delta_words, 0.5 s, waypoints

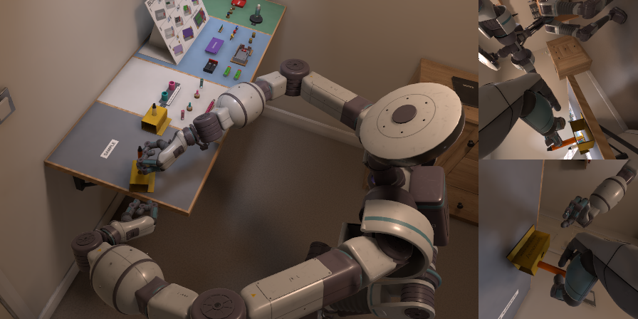R -177 1114 880, -93 32 19, -19 3 -98, 9, tips 24 37 133, 26 79 135, 9 55 93. L -141 1150 714, -4 29 96, -100 3 -5, 7, tips 21 -39 153, 24 -78 154, 9 -54 93. Base. Camera 1222, 11 77 63, 99 -15 0

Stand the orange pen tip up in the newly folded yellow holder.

R left 1 up 13 tipaway 0 close 1t500500500i501499500m500500500 L right 0 open 1t500500500m500500500 B500500500
